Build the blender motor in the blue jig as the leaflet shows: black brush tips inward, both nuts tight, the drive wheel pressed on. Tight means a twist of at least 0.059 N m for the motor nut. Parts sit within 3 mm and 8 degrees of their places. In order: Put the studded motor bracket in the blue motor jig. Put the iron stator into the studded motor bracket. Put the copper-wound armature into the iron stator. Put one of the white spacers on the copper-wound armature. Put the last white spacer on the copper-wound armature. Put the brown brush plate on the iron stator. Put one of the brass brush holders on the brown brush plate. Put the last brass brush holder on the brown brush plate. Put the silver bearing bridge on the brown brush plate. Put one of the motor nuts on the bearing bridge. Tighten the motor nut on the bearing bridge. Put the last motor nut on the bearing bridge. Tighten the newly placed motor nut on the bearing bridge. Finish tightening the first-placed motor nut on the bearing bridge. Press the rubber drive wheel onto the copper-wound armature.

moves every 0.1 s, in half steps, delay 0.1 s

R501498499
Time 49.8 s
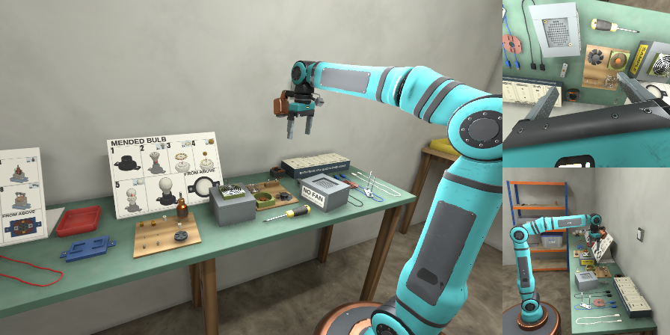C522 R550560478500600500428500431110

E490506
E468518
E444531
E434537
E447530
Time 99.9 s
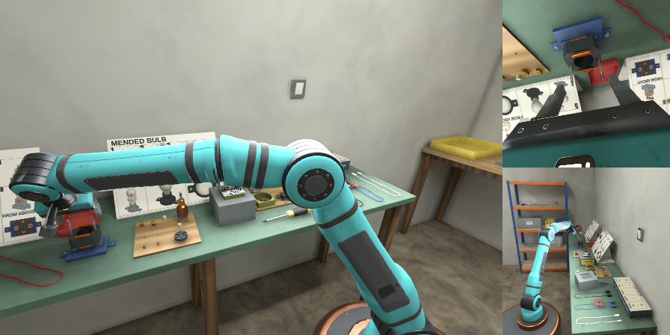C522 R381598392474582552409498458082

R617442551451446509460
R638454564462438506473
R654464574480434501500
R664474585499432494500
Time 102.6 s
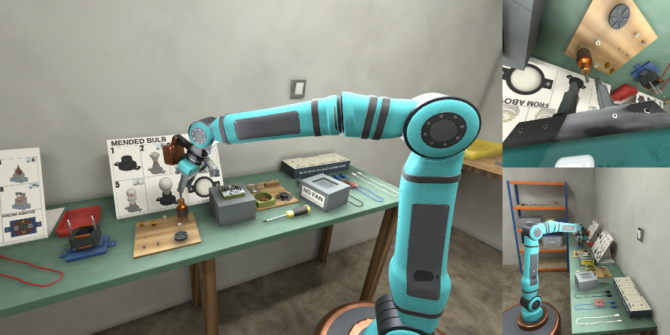C522 R443598429458589516464500407032

R481540507
R489524504
hold
hold
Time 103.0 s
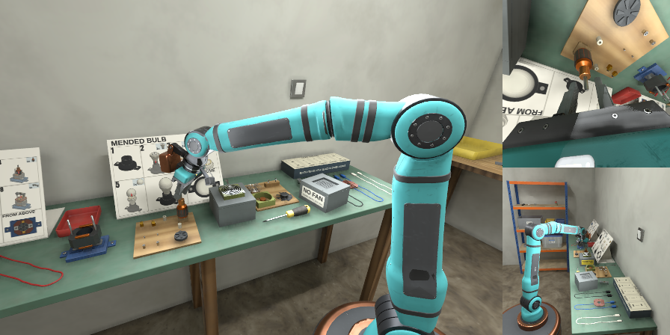C522 R440604430458589516464501407032

R503500501500500500468
hold
hold
hold
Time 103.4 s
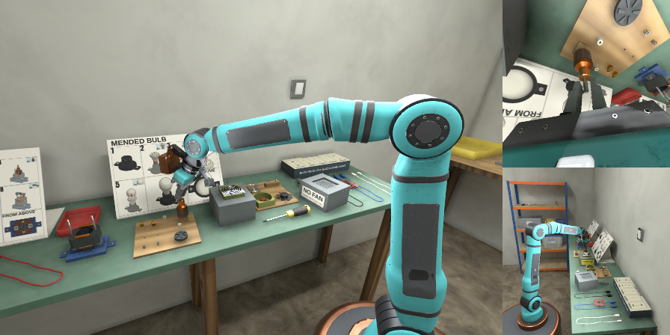C522 R440605430458589517464501407008

hold
hold
hold
hold
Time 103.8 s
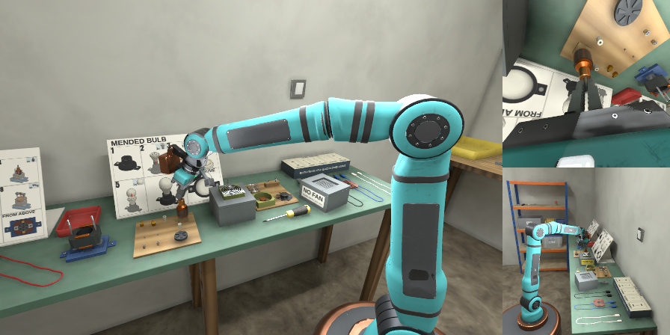C522 R440605430458589516464500407007

hold
hold
hold
R502482499
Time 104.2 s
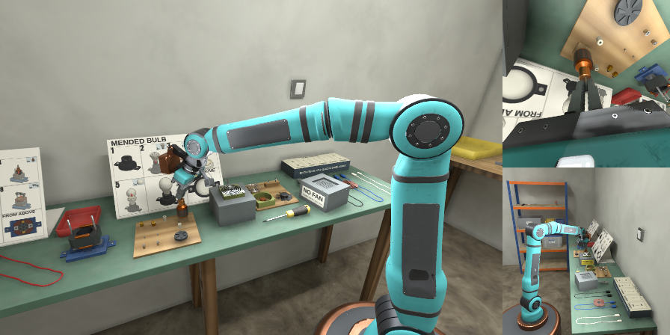C522 R440605430458589516464500407007

R502462499
R499430498
R494402496
R473386480500494500500
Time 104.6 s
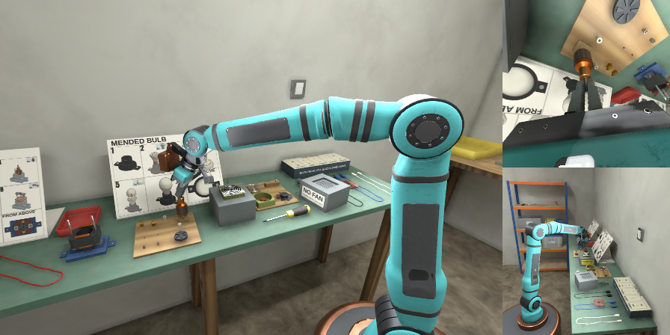C522 R439600430459590516464501407007

R446384465502486499500
R410392444504476499500
R385404428504470499500
R365420415506466498500
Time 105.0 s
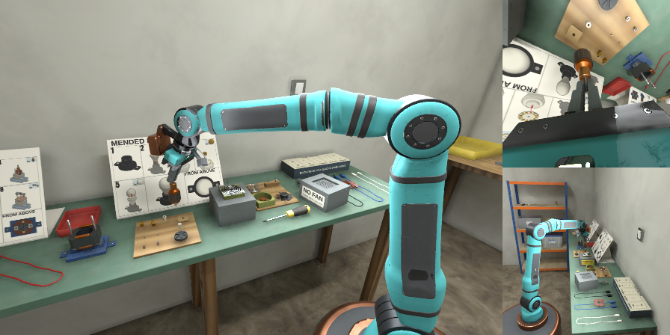C522 R433586426458590515469501405007

R356434409506462498500
R350450406506460501500
R346462403505460503500
R346474401501462504500
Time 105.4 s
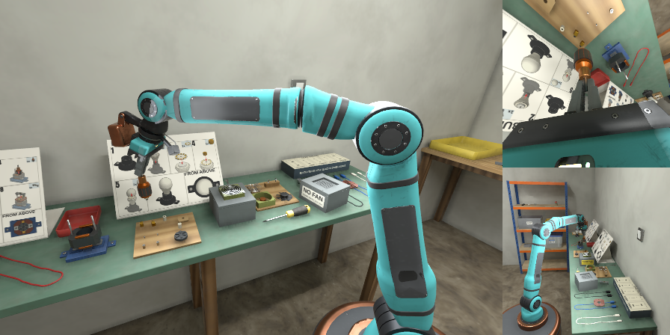C522 R410575412457590509490505401007

R346486402496464504500
R359500408492468502500
R377516420490474504500
R411538441490482503500
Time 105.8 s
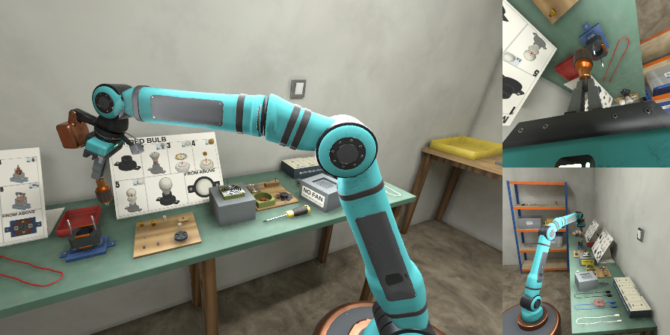C522 R389573399456590501506504400007

R447558463
R476574483496494502500
R493584493
R500578498
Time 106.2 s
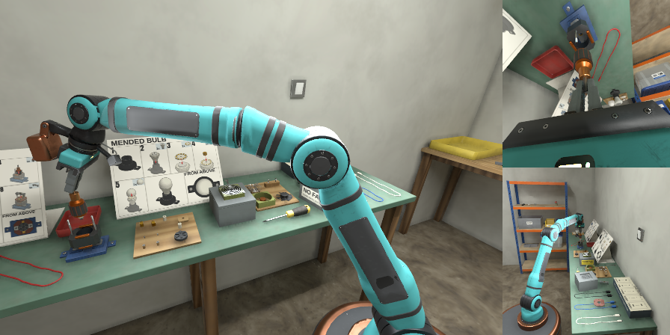C522 R378581392455589494513500401007

R502566498
R504542499
hold
R504506501
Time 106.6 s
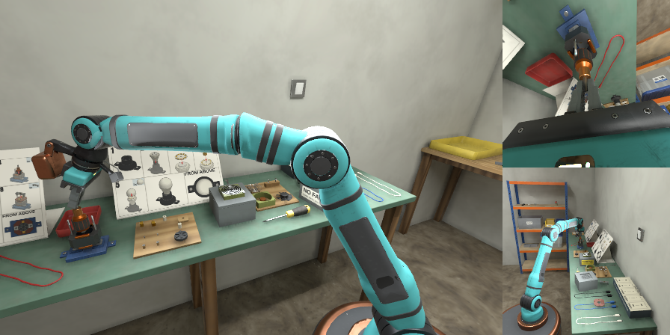C522 R377593391455589493514500401007

hold
R504496501
hold
hold
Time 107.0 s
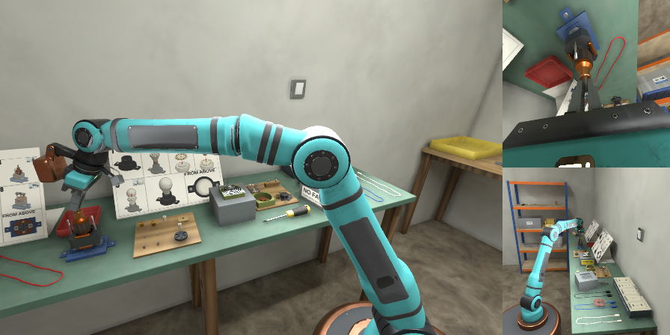C522 R377594391455589493514500401007

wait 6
R504494499502500502500
R506496499
R506498499
R504502501
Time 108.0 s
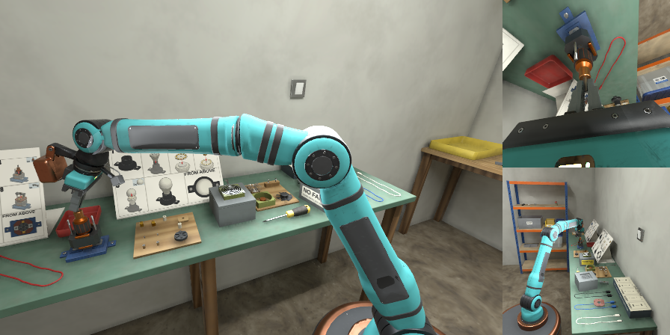C522 R378593391455589494514500401007

R504504501
R502506500
R504504501
R504504501
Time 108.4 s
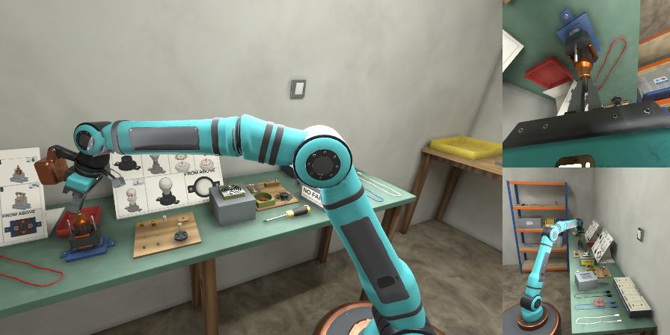C522 R378595391454589494514501401007

R504506501
R504508501
R502510498
R502510498
